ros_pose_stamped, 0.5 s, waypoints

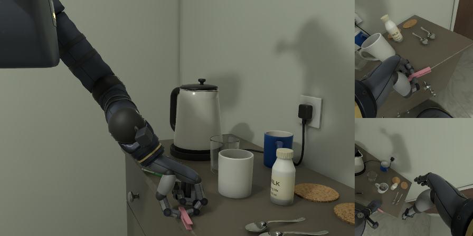R 384 -214 1461, 0 0 -100, 100 0 0, 96, tips 15 -12 123, 21 106 124, 4 106 125, -13 107 122, -28 104 102. L 347 -188 945, -3 -26 -97, -99 11 0, 0, tips 18 -33 107, 19 -53 107, 6 -43 67, -10 -40 60, -21 -40 54. Camera 107 -774 1277, 35 92 -19, 93 -35 0
right_pose: {position: {x: 0.3837, y: -0.2140, z: 1.4614}, orientation: {x: 0.706, y: 0.708, z: 0.000, w: 0.000}}
right_gripper: {position: 0.0960}
right_thumb: {thumb_x: 0.0149, thumb_y: -0.0120, thumb_z: 0.1231}
right_index: {index_x: 0.0211, index_y: 0.1056, index_z: 0.1242}
right_middle: {middle_x: 0.0039, middle_y: 0.1063, middle_z: 0.1253}
right_ring: {ring_x: -0.0126, ring_y: 0.1067, ring_z: 0.1216}
right_little: {little_x: -0.0282, little_y: 0.1044, little_z: 0.1022}
left_pose: {position: {x: 0.3469, y: -0.1882, z: 0.9451}, orientation: {x: 0.661, y: -0.739, z: 0.087, w: 0.099}}
left_gripper: {position: 0.0004}
left_thumb: {thumb_x: 0.0183, thumb_y: -0.0330, thumb_z: 0.1070}
left_index: {index_x: 0.0193, index_y: -0.0534, index_z: 0.1074}
left_middle: {middle_x: 0.0065, middle_y: -0.0435, middle_z: 0.0672}
left_ring: {ring_x: -0.0096, ring_y: -0.0401, ring_z: 0.0596}
left_little: {little_x: -0.0207, little_y: -0.0402, little_z: 0.0539}

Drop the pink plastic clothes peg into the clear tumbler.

right_pose: {position: {x: 0.3849, y: -0.2145, z: 1.4610}, orientation: {x: 0.706, y: 0.708, z: 0.000, w: 0.000}}
left_pose: {position: {x: 0.3480, y: -0.1876, z: 0.9697}, orientation: {x: 0.658, y: -0.741, z: 0.086, w: 0.099}}
left_gripper: {position: 0.0000}
left_thumb: {thumb_x: 0.0174, thumb_y: -0.0346, thumb_z: 0.1046}
left_index: {index_x: 0.0192, index_y: -0.0509, index_z: 0.1057}
left_middle: {middle_x: 0.0065, middle_y: -0.0445, middle_z: 0.0627}
left_ring: {ring_x: -0.0105, ring_y: -0.0418, ring_z: 0.0562}
left_little: {little_x: -0.0211, little_y: -0.0411, little_z: 0.0511}
